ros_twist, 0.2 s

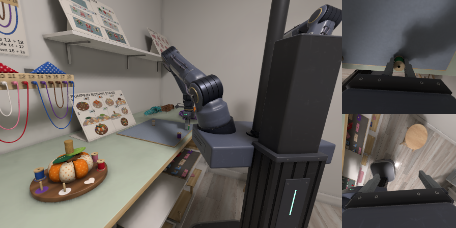R 408 -368 371, 0 0 -100, 0 -100 0, 110. L 478 172 29, 0 0 -100, 85 -52 0, 26. Base. Camera -573 421 378, 97 -12 -23, -11 -99 3

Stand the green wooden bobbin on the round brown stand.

right_twist: {linear: {x: 0.000, y: 0.000, z: 0.000}, angular: {x: 0.00, y: 0.00, z: 0.00}}
right_gripper: {position: 0.110}
left_twist: {linear: {x: -0.037, y: 0.060, z: 0.105}, angular: {x: 0.00, y: 0.00, z: 0.00}}
left_gripper: {position: 0.000}
cmd_vel: {linear: {x: 0.000, y: 0.000}, angular: {z: 0.00}}
